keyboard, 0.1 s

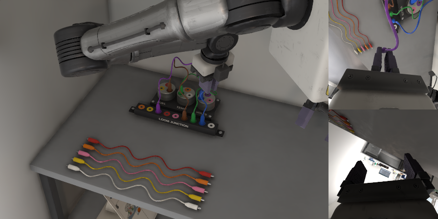R 398 844 863, -48 71 -52, 85 52 -7, 94. L 112 750 940, -8 99 12, 84 0 55, 11. Base. Camera 1827, 0 66 75, 100 0 0

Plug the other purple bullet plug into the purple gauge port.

L> d5 r9 w16 i3 q2 j2 x11
